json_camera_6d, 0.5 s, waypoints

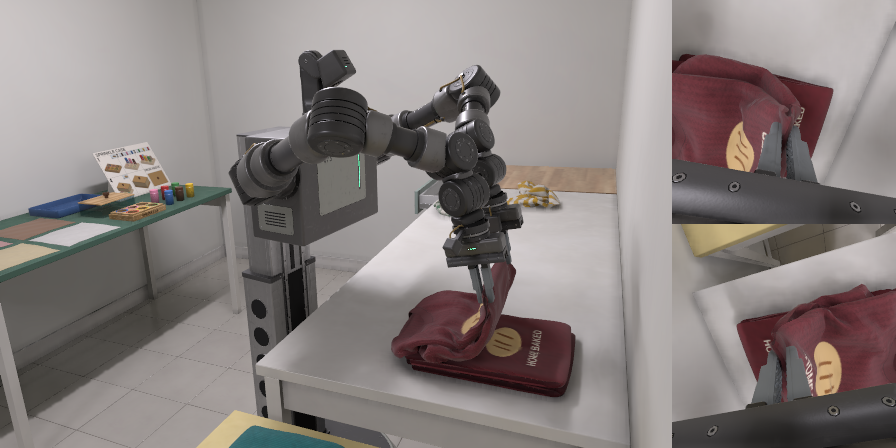R 296 142 1107, 25 95 18, -87 14 48, 7. L 389 80 1297, 25 95 18, 87 -14 -48, 7. Base. Camera 1495, -5 -96 -28
{"right": {"position": [0.296, 0.142, 1.107], "rotation": [-0.428, 0.274, -0.861, -0.869, 0.135, 0.475], "gripper": 0.007}, "left": {"position": [0.389, 0.080, 1.297], "rotation": [0.428, -0.273, 0.862, 0.869, -0.139, -0.475], "gripper": 0.007}, "base": [0.000, 0.000, 0.000]}

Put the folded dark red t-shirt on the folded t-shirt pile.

{"right": {"position": [0.401, 0.236, 1.087], "rotation": [-0.427, 0.273, -0.862, -0.869, 0.139, 0.474], "gripper": 0.005}, "left": {"position": [0.494, 0.175, 1.276], "rotation": [0.427, -0.272, 0.863, 0.869, -0.141, -0.474], "gripper": 0.005}, "base": [0.000, 0.000, 0.000]}
